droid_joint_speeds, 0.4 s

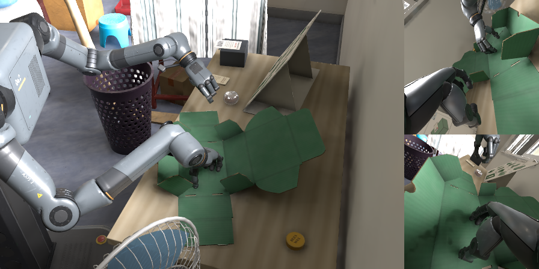R joints 26 19 -22 95 46 -77 -27, 590 -80 18, 1 1 -100, 51 86 1, 70, tips 17 3 123, 27 90 125, 6 89 124, -16 91 121. L joints 20 38 -12 108 58 -63 -43, 629 203 109, 43 0 -90, -41 89 -20, 21, tips 17 -21 108, 26 -72 109, 6 -44 75, -13 -40 67. Torso joints 646. Base. Camera 565 -964 926, 2 76 -64, 100 -4 -2

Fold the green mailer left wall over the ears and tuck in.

[0.00, 0.00, 0.00, 0.00, 0.00, 0.00, 0.00, 0.29, 0.000, 0.000, 0.000, 0.000, 0.000, 0.000, 0.000, 0.000, 0.000, 0.000, 0.000, 0.000, -0.01, 0.12, 0.22, -0.16, 0.35, -0.38, 0.34, 0.78, 0.000, 0.000, 0.000, 0.000, 0.000, 0.000, 0.000, 0.000, 0.000, 0.000, 0.000, 0.000, 0.000, 0.000, 0.000, 0.000]
